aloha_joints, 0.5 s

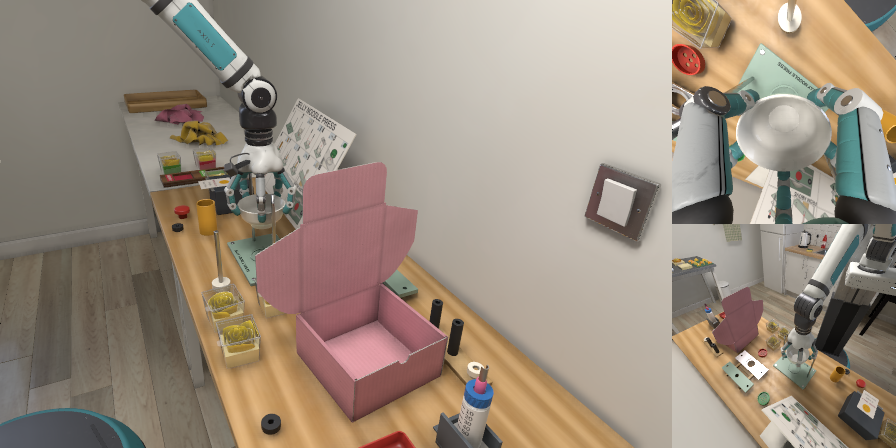R joints 23 52 88 0 41 -77, 607 -234 144, 0 0 -100, 58 81 0, 97, tips 0 -58 146, 53 -18 146, 33 45 146, -33 45 147, -53 -18 146. Torso joints 822. Base. Camera 46 -1046 606, 62 63 -46, 72 -69 3
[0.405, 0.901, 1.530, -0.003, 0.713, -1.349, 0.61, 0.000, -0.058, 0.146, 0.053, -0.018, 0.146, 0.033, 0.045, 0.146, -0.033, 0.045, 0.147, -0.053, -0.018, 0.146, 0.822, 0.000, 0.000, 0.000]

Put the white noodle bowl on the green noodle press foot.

[0.404, 1.064, 1.462, -0.004, 0.614, -1.348, 0.52, 0.000, -0.050, 0.146, 0.035, -0.009, 0.143, 0.022, 0.030, 0.144, -0.021, 0.031, 0.144, -0.035, -0.011, 0.144, 0.823, 0.000, 0.000, 0.000]
